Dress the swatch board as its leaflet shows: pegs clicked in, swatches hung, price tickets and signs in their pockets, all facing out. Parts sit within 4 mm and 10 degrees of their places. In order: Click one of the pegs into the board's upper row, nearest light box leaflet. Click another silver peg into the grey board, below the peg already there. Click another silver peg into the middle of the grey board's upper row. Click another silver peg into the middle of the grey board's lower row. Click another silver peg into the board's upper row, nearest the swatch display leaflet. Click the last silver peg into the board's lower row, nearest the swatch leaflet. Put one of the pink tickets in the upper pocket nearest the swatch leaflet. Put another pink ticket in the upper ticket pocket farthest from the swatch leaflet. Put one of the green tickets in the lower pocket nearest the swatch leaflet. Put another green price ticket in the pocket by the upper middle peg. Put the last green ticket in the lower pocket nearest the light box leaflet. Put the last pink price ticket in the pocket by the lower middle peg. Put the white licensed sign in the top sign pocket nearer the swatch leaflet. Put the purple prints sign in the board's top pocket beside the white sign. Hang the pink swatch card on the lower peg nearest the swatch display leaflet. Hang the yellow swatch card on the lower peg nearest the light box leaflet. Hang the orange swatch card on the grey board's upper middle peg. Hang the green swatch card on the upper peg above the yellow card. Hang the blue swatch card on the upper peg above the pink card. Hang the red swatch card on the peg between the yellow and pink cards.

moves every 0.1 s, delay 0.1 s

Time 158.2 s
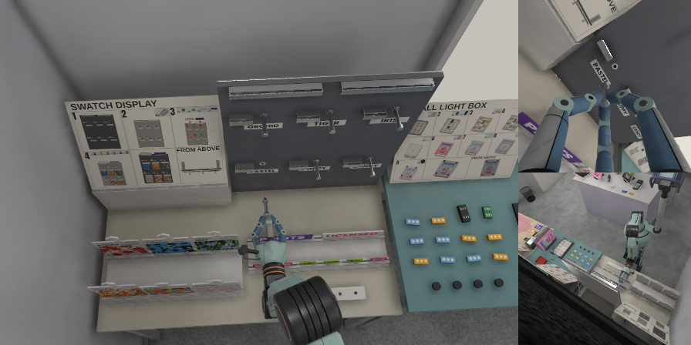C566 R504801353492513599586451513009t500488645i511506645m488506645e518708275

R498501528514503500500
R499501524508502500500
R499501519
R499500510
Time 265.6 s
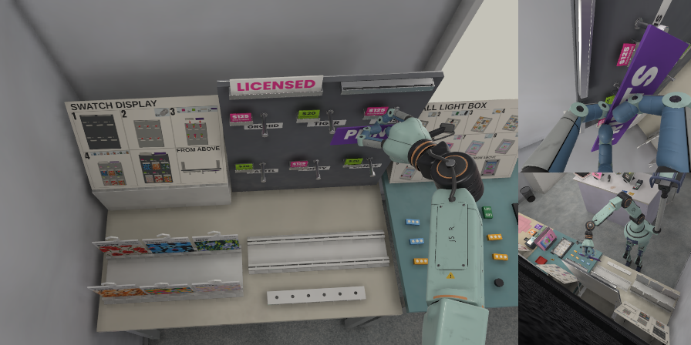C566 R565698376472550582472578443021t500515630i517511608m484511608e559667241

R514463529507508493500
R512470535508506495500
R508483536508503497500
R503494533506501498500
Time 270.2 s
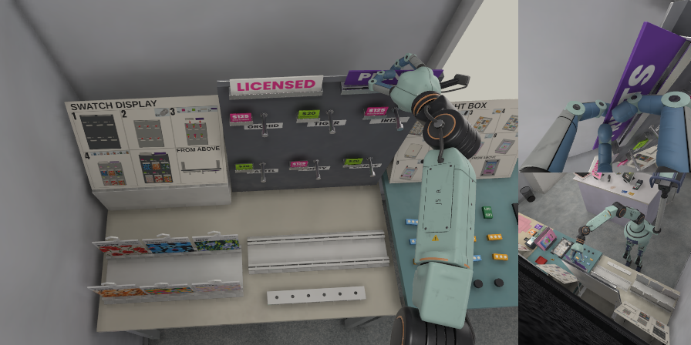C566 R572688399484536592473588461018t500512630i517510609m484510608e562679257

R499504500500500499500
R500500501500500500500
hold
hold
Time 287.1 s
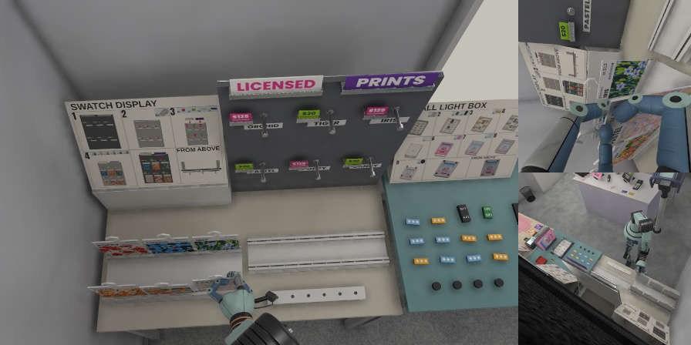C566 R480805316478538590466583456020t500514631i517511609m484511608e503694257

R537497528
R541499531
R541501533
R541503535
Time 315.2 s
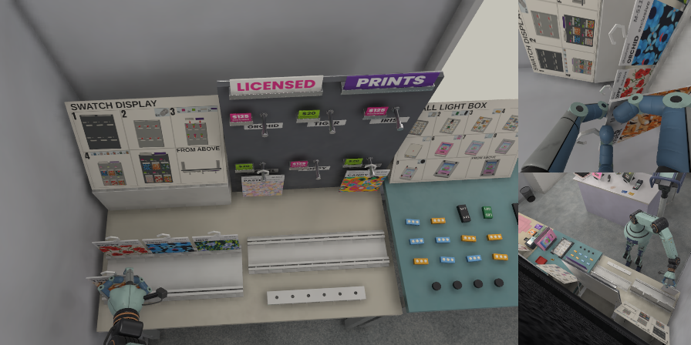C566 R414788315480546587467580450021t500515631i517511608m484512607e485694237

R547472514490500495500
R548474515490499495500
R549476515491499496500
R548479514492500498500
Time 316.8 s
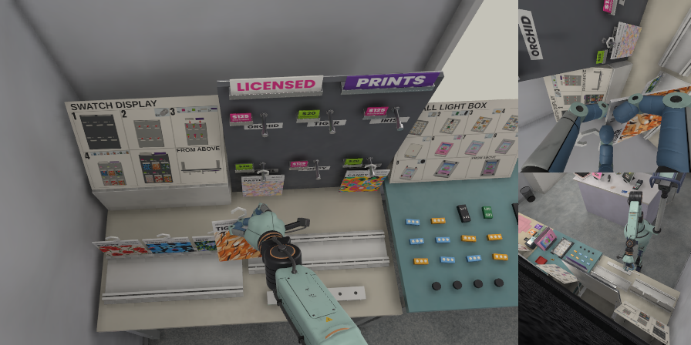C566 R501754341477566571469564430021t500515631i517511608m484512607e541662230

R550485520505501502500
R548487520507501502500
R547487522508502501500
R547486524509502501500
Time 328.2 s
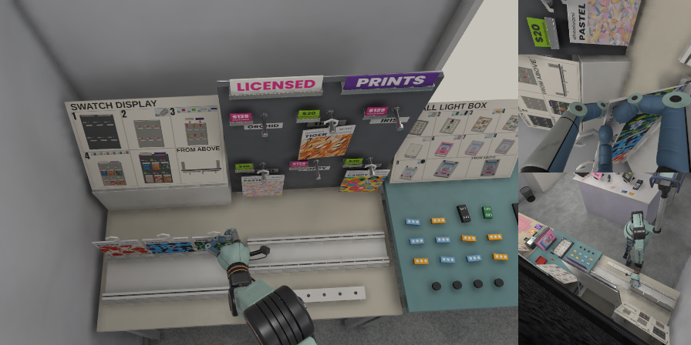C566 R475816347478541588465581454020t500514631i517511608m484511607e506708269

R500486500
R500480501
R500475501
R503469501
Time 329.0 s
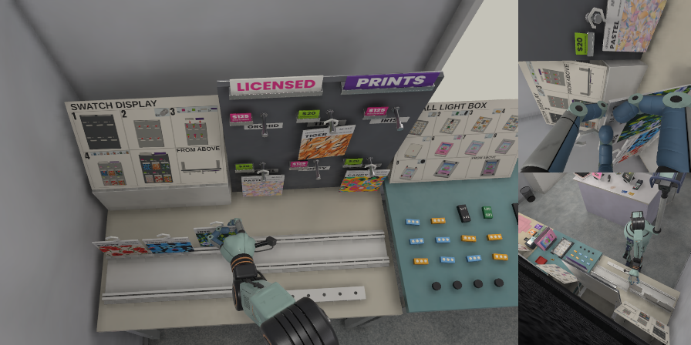C566 R482791348478541589465581454021t500514631i517511608m484512607e517688260

R538467503
R542469504
R543472504
R544476503501501500500
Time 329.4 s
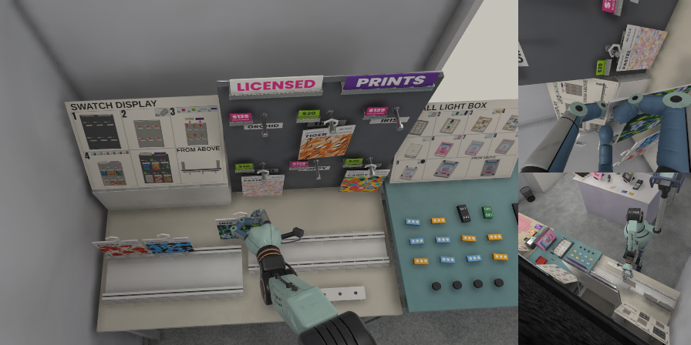C566 R500777350478541589465581454021t500514631i517511608m484512607e531677253

R546477503
R547477504
R547478504
R548479504
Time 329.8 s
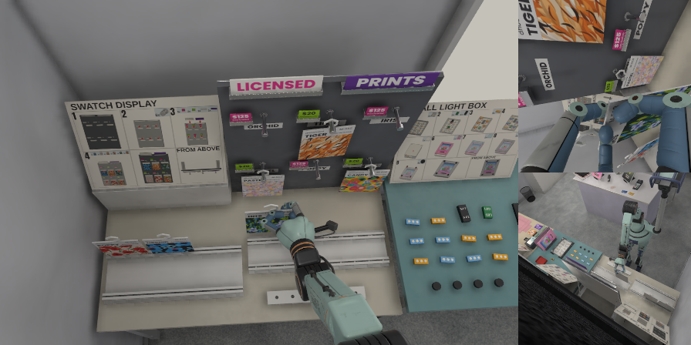C566 R521767351479540589465582455021t500514631i517511608m484512607e542670247

R547481505
R547482506
R548481506
R548481506
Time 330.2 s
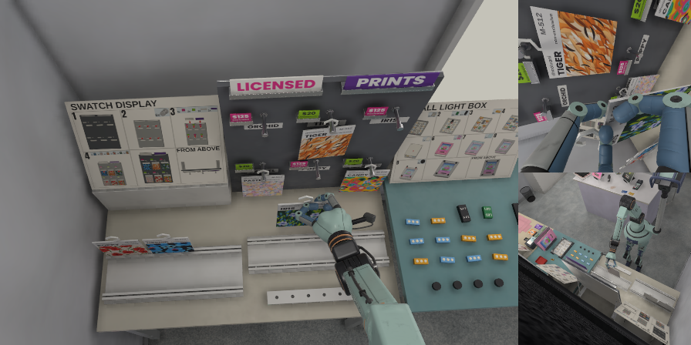C566 R542758353479540589465582455021t500514631i517511608m484512607e551667241

R547482507501500501500
R547483508
R547484510
R548483512
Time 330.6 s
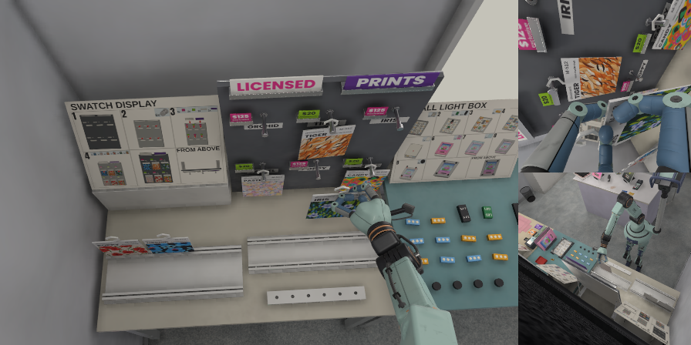C566 R563751357479539589465582455021t500514631i517511608m484512607e559666240

R547483513
R546484516501501500500
R544485521
R539486528
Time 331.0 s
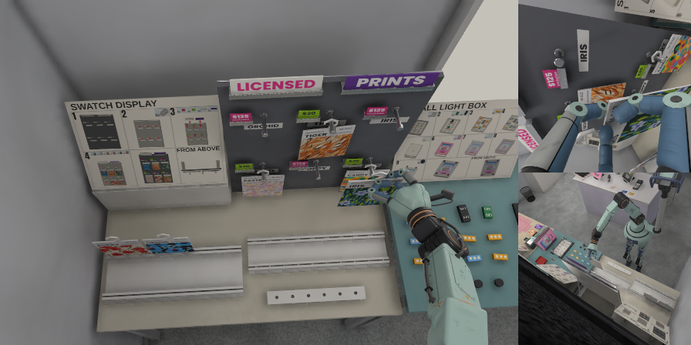C566 R584743364479539590464582456021t500514631i517511608m484512607e567670243

R533488533
R522492535
R511495535
R503498527
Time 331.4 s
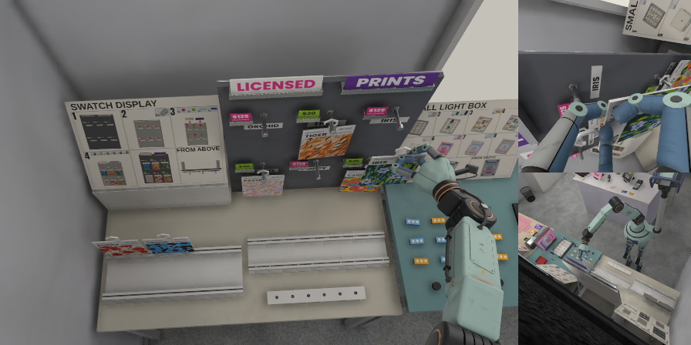C566 R595740379479539589465582455021t500514631i517511608m484512607e573677253

R499499518
R498499510
R499500503
hold
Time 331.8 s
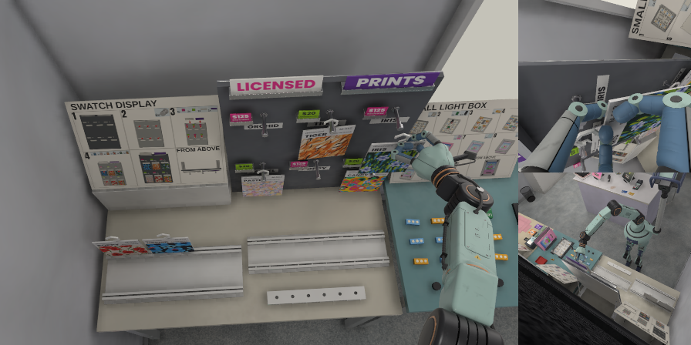C566 R595740384479539590464582456021t500514631i517511608m484512607e573680256

hold
hold
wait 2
R499499507501500499500t500500499i500499500m500499500
R499498514502500499500t500499500
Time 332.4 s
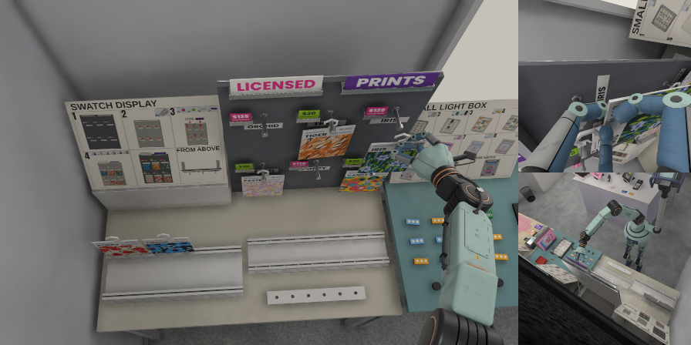C566 R595739384480539590465583456021t500514631i517511608m484512607e573681256

R499500519t500499500
R499500521
R499500519
R499500516t500502498
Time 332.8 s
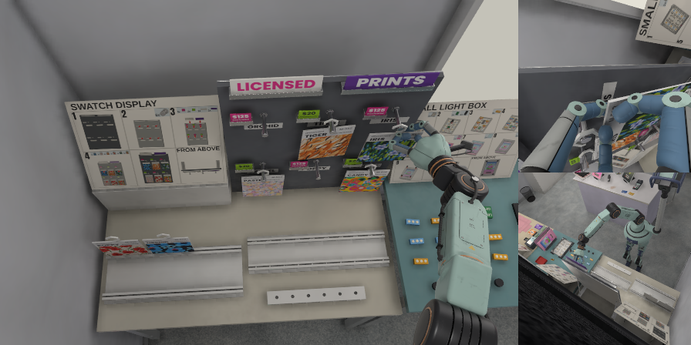C566 R594739393480538590465584457019t500512632i517510608m484511607e574686262

R499501512
R500502508
R500504504
R500503502
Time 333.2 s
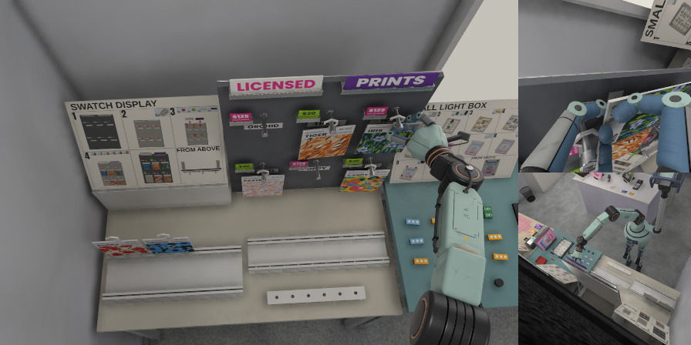C566 R594740397480538590465584458019t500512632i517510608m484511607e575689265

hold
hold
hold
Rt500494506
hold
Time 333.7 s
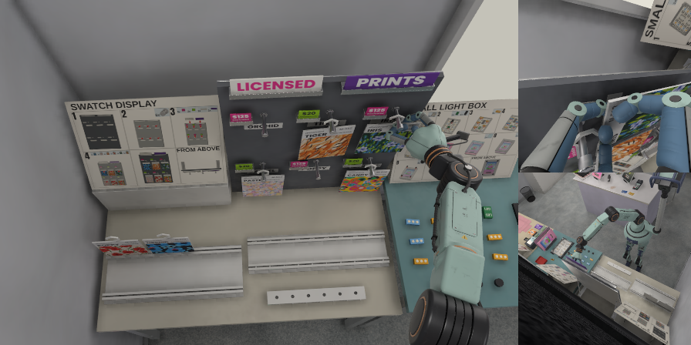C566 R594740398480537591465584458019t500512632i517510608m484511607e575690265

Rt500494505m500499500
Rt500497502
R500501500t500497501
hold
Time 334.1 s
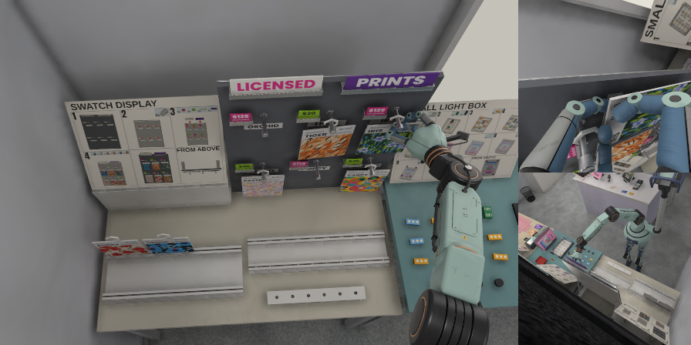C566 R594740398480537591465584458014t500506638i517510608m483510607e575690265

hold
hold
hold
R503496499503501495500t500501499
R506492499507501491500
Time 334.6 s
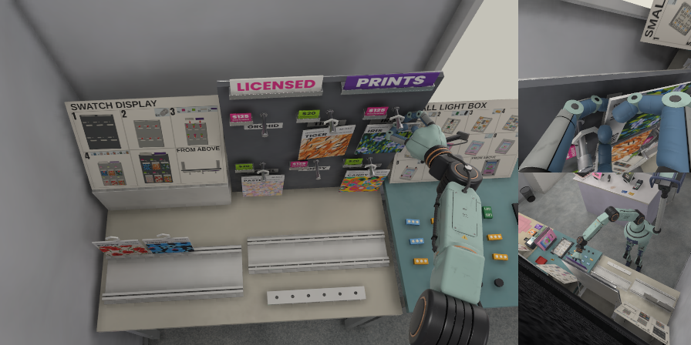C566 R594740398480537591466584458013t500504638i517510608m483510607e574689264

R508489499509501489500t500503497
R509490498508502488500t500503496
R508491497507502490500t500503496
R507492495506501492500t500502497
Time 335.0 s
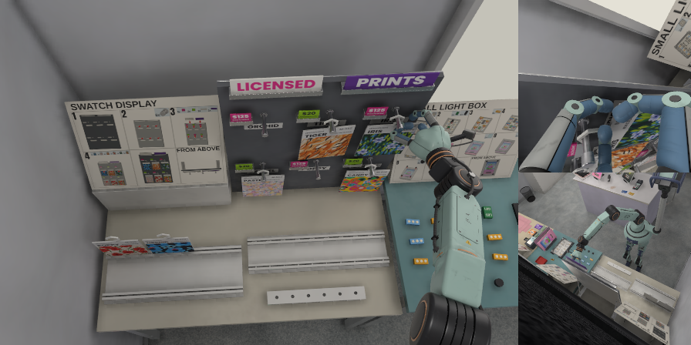C566 R598736397488529595480593469015t500507635i517510608m483510607e574687262

R505495491504501495500
R502497487
R500499482500500500500
R500500476
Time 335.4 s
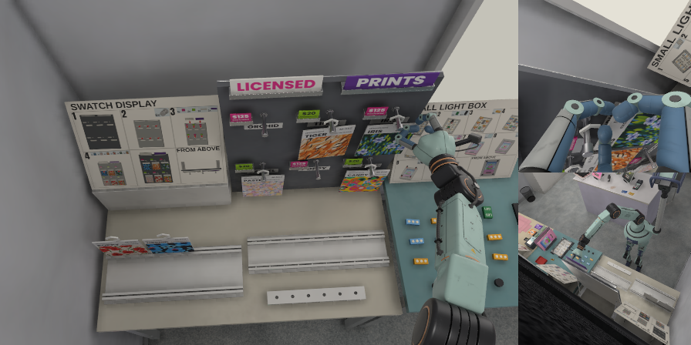C566 R600734392491524597486596474016t500509633i517510608m483510607e573682258

R498501467
R493503461
R481505460499500501500
R469508463498499502500
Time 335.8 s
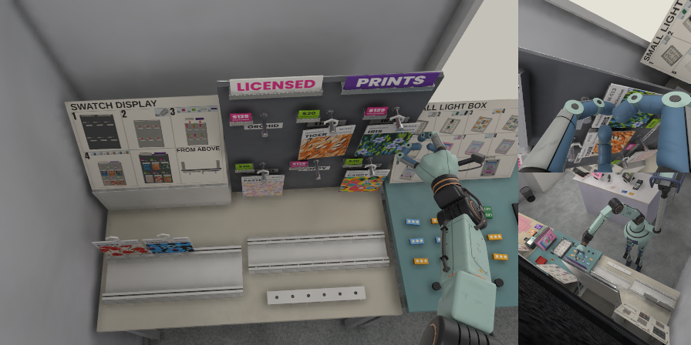C566 R597735377491524597485596474016t500509633i517510608m483510607e569673248

R460511470498499502500
R456513476498499503500
R453514480498499503500
R453514483497499503500
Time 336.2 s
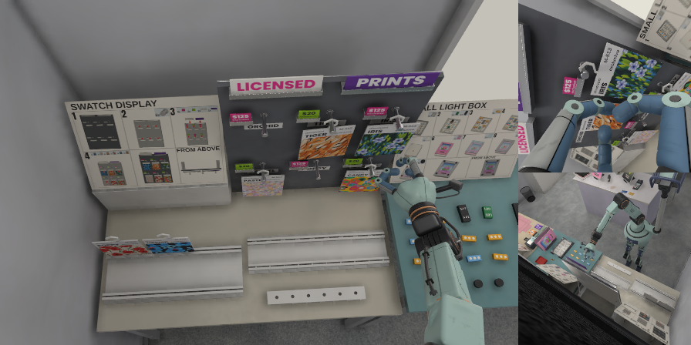C566 R580740364489526596482594472016t500509633i517510608m483510607e561667241

R452514485497499504500
R452513486498499504500
R450514487498499503500
R450513489497499503500
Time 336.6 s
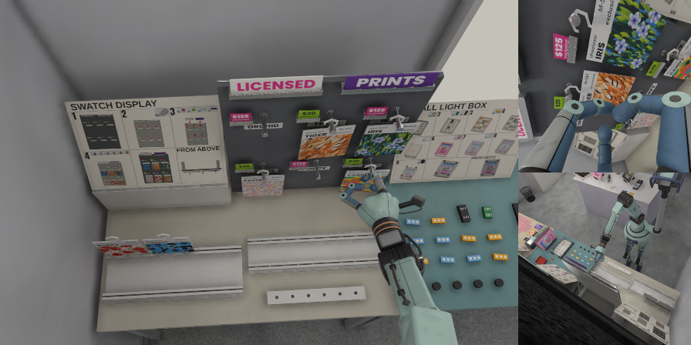C566 R558746358487529595477592469016t500509633i517510608m483510607e554665239

R450514490497499504500
R452514490498499504500
R452515491498498503500
R450515491498498503500
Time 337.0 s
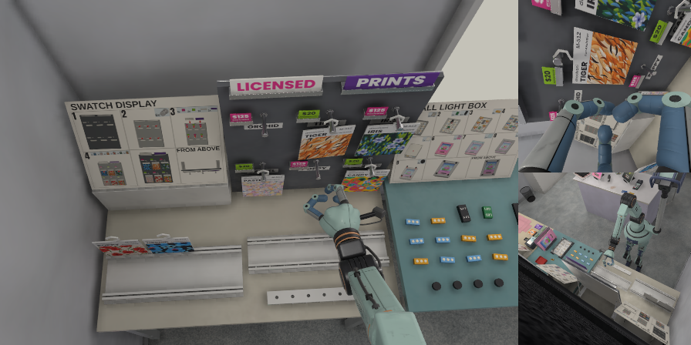C566 R536752353485531594472590466016t500509633i517510608m483510607e547666239

R451514492498499504500
R451515492498499504500
R452516493497499503500
R451516493497499503500
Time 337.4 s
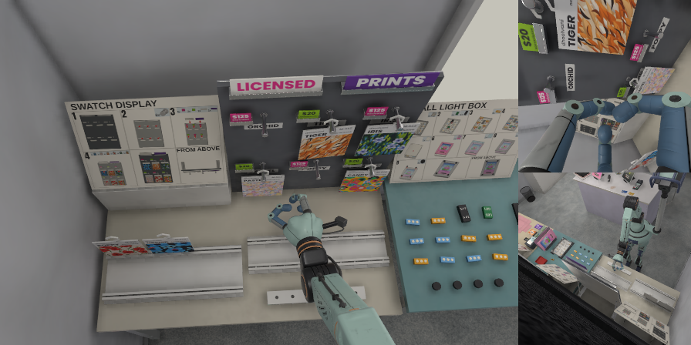C566 R514759350482533592468587462016t500509633i517510608m483510607e538668243

R451516493498499503500
R451516493498499504500
R452516493498499504500
R452517493498499503500
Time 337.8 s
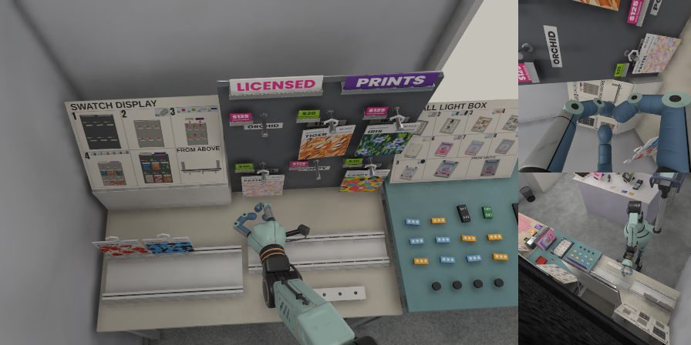C566 R492766347479536591464583459016t500509633i517510608m483510607e527673247

R453519494498499503500
R453520494498499504500
R453521494498499504500
R454522494498499503500
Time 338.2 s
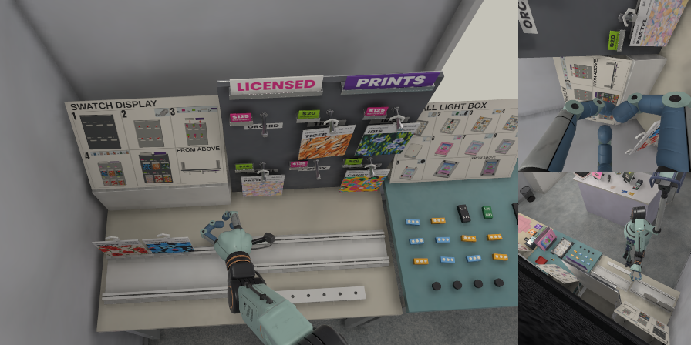C566 R471775344476537590460580456016t500509633i517510608m483510607e515680250

R455524494498499503500
R456528494498499504500
R459532495
R463535495499499502500
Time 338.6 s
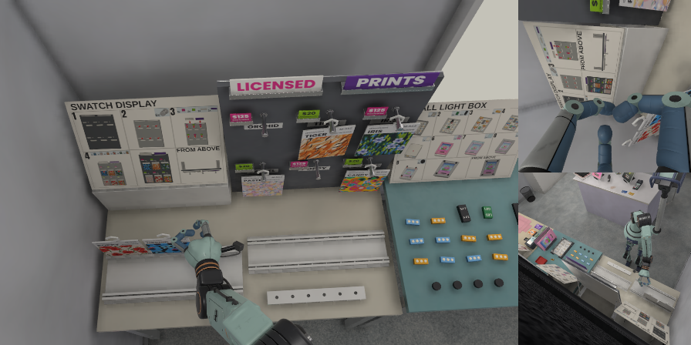C566 R451786342474539588456577453016t500509633i517510608m483510607e501692253

R473536496
R484535498
R492529499500500501500
R498519499
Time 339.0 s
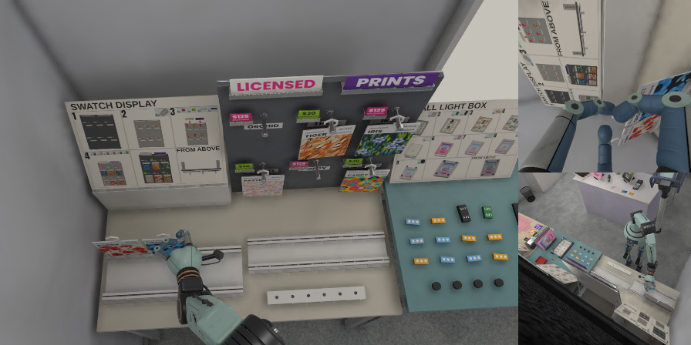C566 R440802340473539588455576452016t500509633i517510608m483510607e493705257

R500509499
hold
hold
Rt500495504
Rt500490508
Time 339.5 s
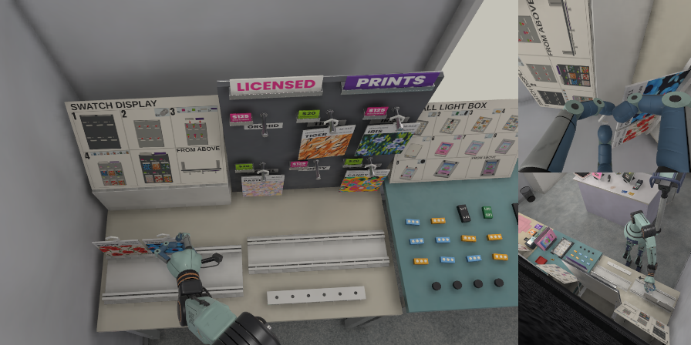C566 R440805340472539588455575453016t500508633i517510608m483510607e492706257

hold
hold
hold
hold
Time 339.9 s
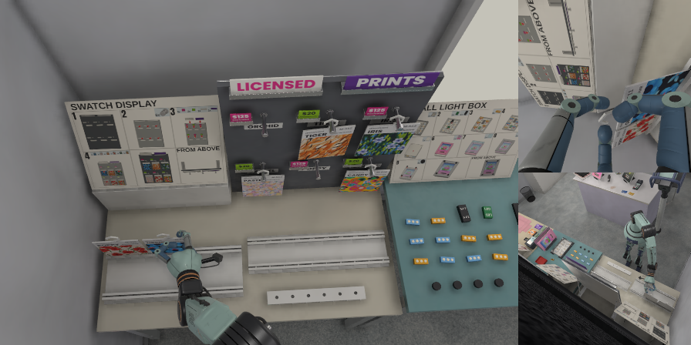C566 R440805340472539588455575453011t500499640i517510608m483510607e492706257

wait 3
R499504505
R497510510
R496518511
R496522508
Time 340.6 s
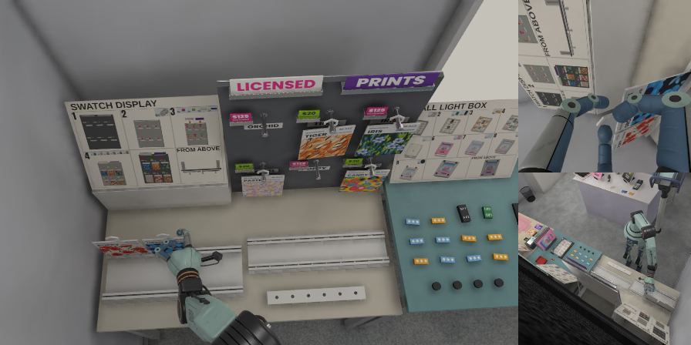C566 R439808343472539588455575453011t500499641i517510608m483510607e491711259

R497519506
R498514504
R499508502500501500500
hold
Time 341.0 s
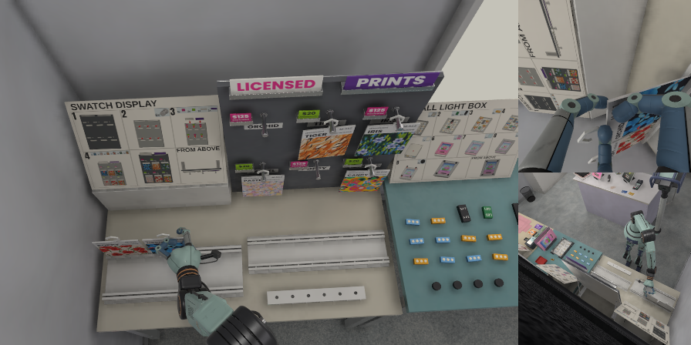C566 R438816345473539588455575453011t500499641i517510608m483510607e489717261

hold
R500500500
Rt500510493
Rt500516489
Rt500515489
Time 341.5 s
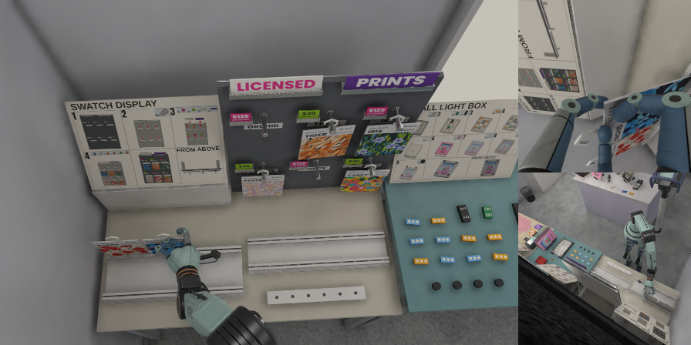C566 R438816345473539588454575453012t500503638i517510608m483510607e489717261

Rt500510491
Rt500506493
Rt500507492i500499500
Rt500508491
Rt500509490
Rt500510490
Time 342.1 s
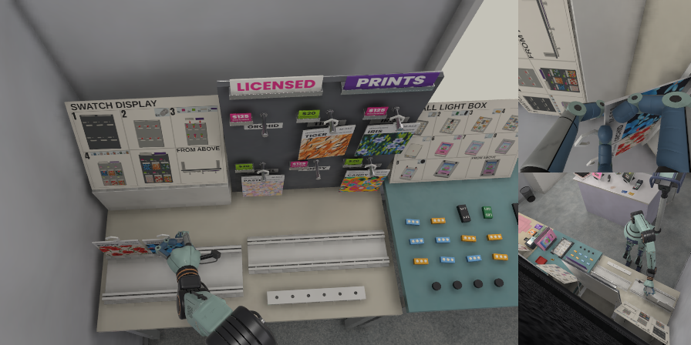C566 R438816345473539588454575453020t500514631i517511608m483511607e489717261

Rt500511489
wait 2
R500494500
R500487501
R499480501
R500474501
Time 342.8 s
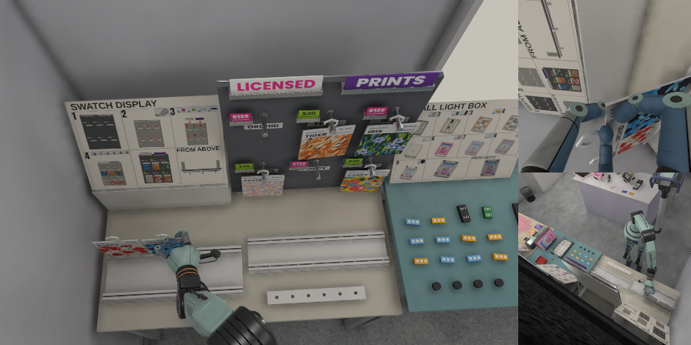C566 R438812346473539588454576453021t500515630i517511608m484512607e490713260

R502469501
R505464501
R511459502
R518456503
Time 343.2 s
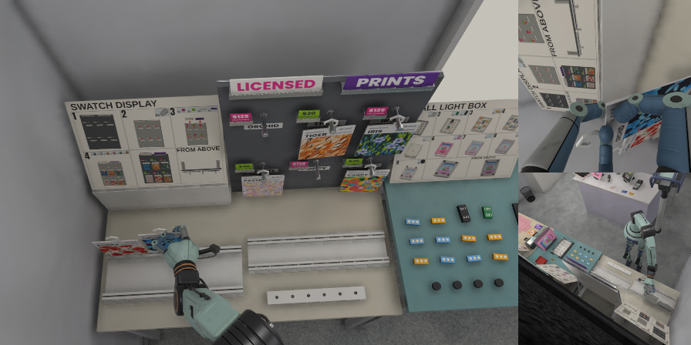C566 R440798346473539588455576453021t500515630i517511608m484512607e496701257

R525457503
R531459503501500500500
R535464504
R537466505
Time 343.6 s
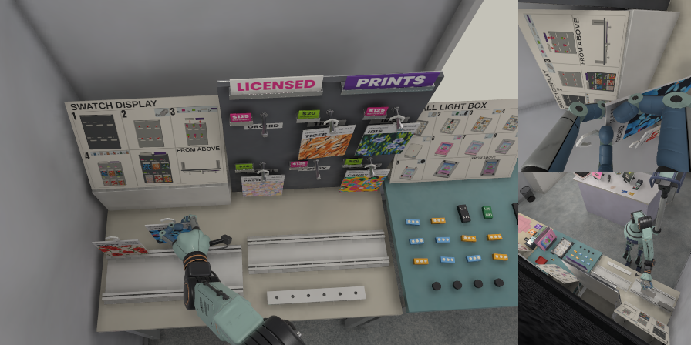C566 R452779347473538588455576454021t500515630i517511608m484512607e508686252

R539468505
R541470505
R542471505
R541472506
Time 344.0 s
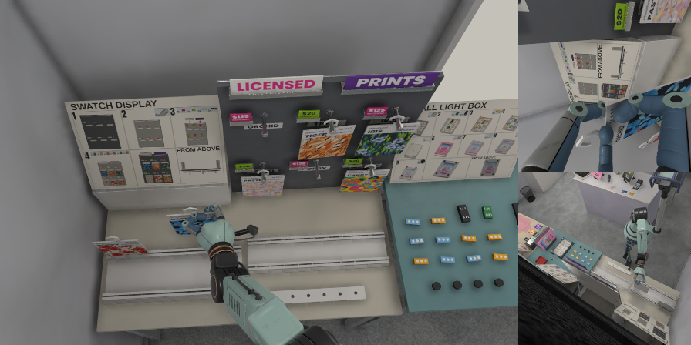C566 R469765349473538589455576454021t500515630i517511608m484512607e522675247

R542473507
R543474509
R543475511501501500500
R542475514
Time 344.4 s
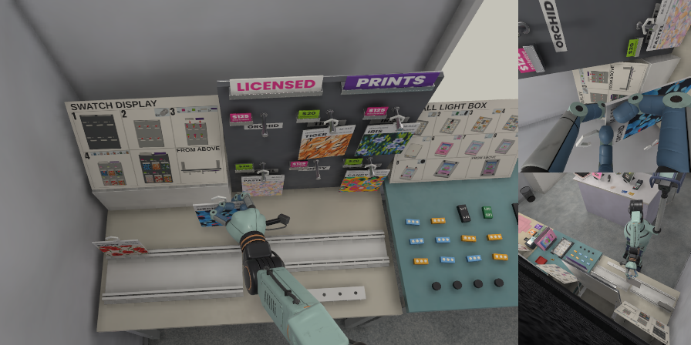C566 R488753352473538589455576454021t500515630i517511608m484512607e534668241

R540476518
R538477524
R533481531
R526485537
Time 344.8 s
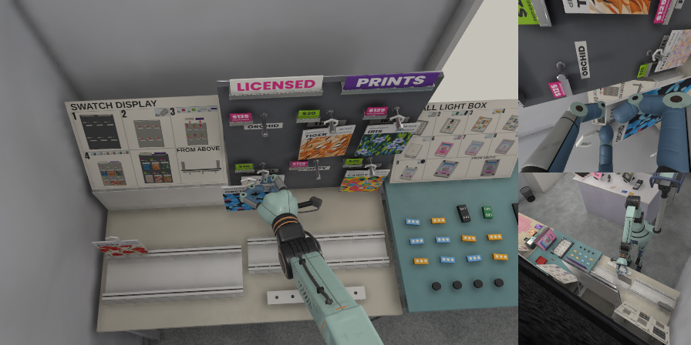C566 R506743362474537589454577455021t500515630i517511608m484512607e541667240

R516491538
R507495536501500501500
R501498526
R499499518
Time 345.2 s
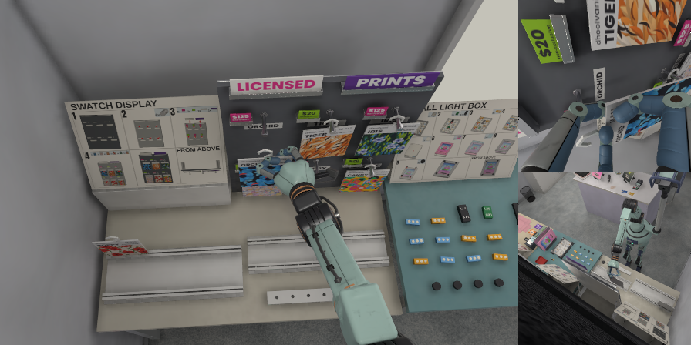C566 R512739377473537589454577455021t500515630i517511608m484512607e542672249

R499500509
hold
hold
hold
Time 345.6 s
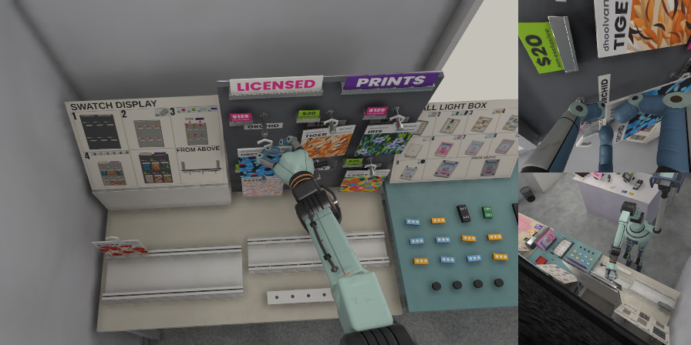C566 R512739381473536589454577455021t500515630i517511608m484512607e541673251

hold
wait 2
R500500505t500499500i500499500m500499500
R501500512500501500500t500498501
R500500517t500497501
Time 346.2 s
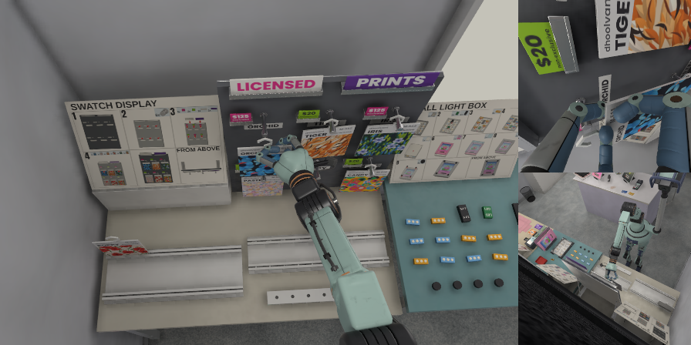C566 R512739383474536590454577456020t500513632i517511608m484512607e541674252

R499500520
R499500520t500500499
R500500517t500502498
R500501512t500504497
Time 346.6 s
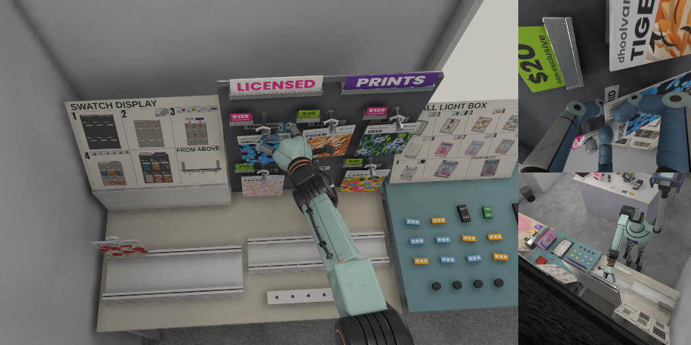C566 R512739392474536590454577456018t500511632i517510608m484511607e541679258

R500502508500500501500t500505496i500499500m500499500
R500502504
R500503502t500505496
R500503501
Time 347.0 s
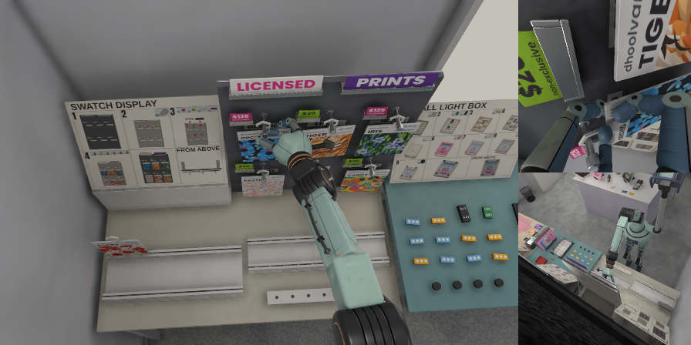C566 R512740394474536590453576455019t500513631i517510608m484510607e540681260

hold
Rt500504497
hold
Rt500494505
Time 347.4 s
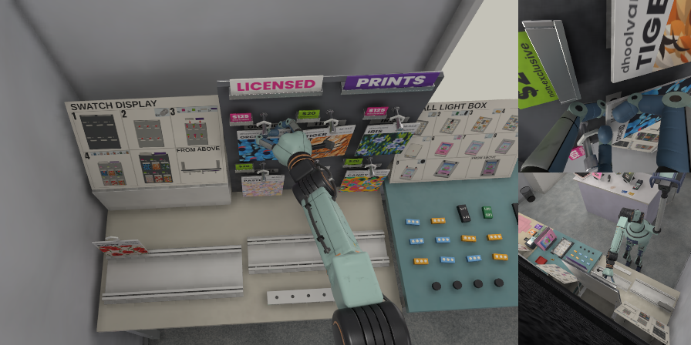C566 R512741394474536590453576456019t500513632i517510608m484510606e540681260

R500500500t500494505
Rt500494505
Rt500496503
Rt500497501
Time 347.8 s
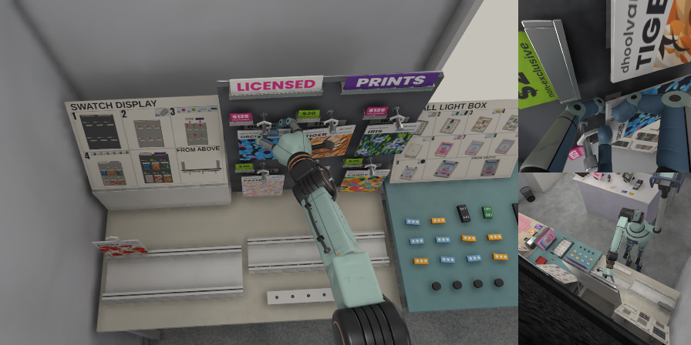C566 R512741394474536590453576456015t500507637i517510608m483510607e540681260

Rt500497501
Rt500497501
Rt500498500
hold
Rt500499500
Rt500499500
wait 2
R502497499505500496500t500504495
